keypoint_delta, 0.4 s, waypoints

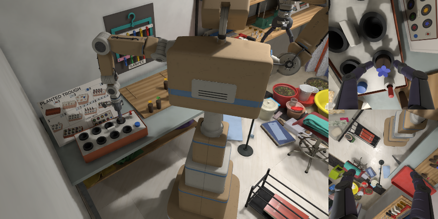R 547 599 1153, 0 100 0, -95 0 31, 126, tips 0 -74 146, 0 74 147. L -333 1031 1106, 0 100 0, -30 0 95, 46, tips 0 31 146, 0 -31 147. Base. Camera 1127, -4 66 75, 100 5 0

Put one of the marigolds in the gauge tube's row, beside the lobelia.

R500500500500500499500500499 L507435506501501505500501495t500502500i500498500 B500500500
